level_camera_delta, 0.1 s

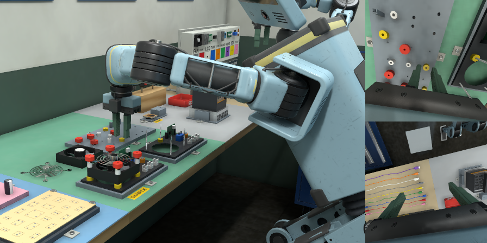R 336 197 1870, 0 100 0, -46 0 -89, 110. L -173 431 1314, 0 100 -1, 88 0 -47, 26. Base. Camera 470, 1 28 96, 100 -4 0

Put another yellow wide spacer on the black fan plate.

R500500500 L500511501
